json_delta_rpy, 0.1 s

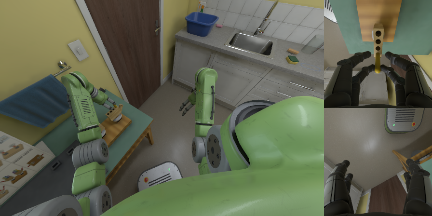R 381 -342 218, 0 0 -100, 0 100 0, 126, tips 18 -74 147, 18 74 147, -18 74 147, -18 -74 147. L 590 142 230, 16 -22 -96, 82 57 1, 32, tips 19 24 147, 18 -24 147, -18 -13 148, -18 13 148. Base. Camera 99 -25 799, 51 -20 -84, -36 -93 0

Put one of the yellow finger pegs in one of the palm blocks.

{"left": {"position": {"x": -0.3, "y": 1.4, "z": 0.2}, "middle": {"middle_x": 0.0, "middle_y": -19.0, "middle_z": 3.5}, "ring": {"ring_x": 0.0, "ring_y": 18.8, "ring_z": 3.6}}}
